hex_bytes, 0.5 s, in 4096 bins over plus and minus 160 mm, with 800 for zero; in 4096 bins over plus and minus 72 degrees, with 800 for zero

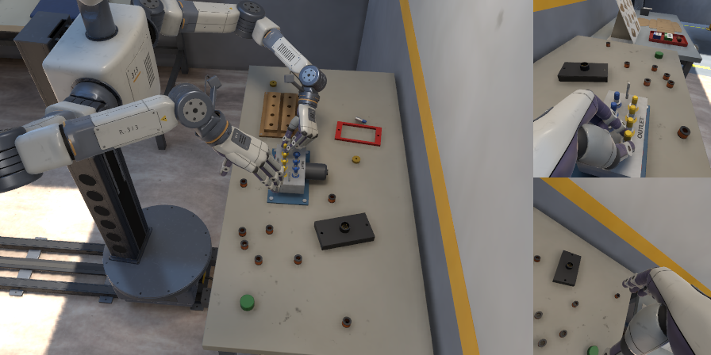R -33 772 641, 0 100 0, 99 0 -17, 96, tips 15 -12 123, 21 106 124, 4 106 125, -13 107 122, -28 104 102. L 64 1056 990, -58 76 -30, -42 3 91, 0, tips 15 -36 125, 16 -57 127, 6 -44 66, -10 -41 59, -22 -41 54. Base. Camera 1144, 0 77 63, 100 0 0

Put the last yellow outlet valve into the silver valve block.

80080080080080080000080080080080080080080080080080080080080080080078080B8AC8037FD804FFF7FE7EE7FC8008177F1800800800800800800800800800800800800
